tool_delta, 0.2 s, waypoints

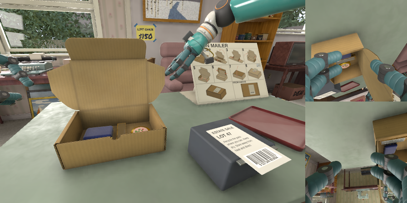R 61 84 460, -67 75 -2, 2 -1 -100, 43, tips 0 -30 145, 12 29 147, -12 29 147. L -303 88 281, 49 80 35, -13 -33 93, 41, tips 0 30 145, 12 -29 146, -12 -29 146. Base. Camera 248, 0 39 92, 100 0 0

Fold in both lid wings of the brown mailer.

R501500500500500501500t500500500i500500500 L507523504497496465501t500500500i500500500m500499500
